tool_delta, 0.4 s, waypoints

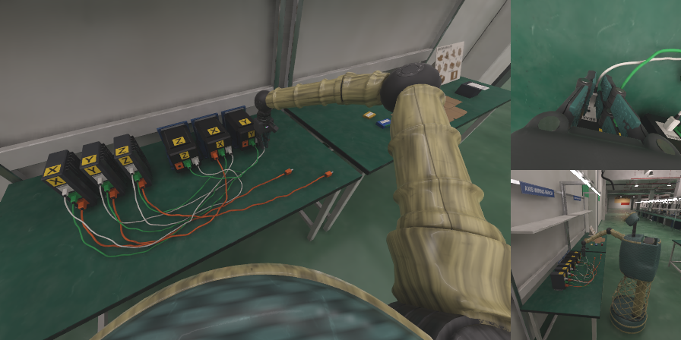R 38 605 755, 0 100 2, -88 1 -47, 12. Base. Head -8 47. Camera 677, 0 73 68, 100 0 0

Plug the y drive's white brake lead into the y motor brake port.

R489500500500500500488
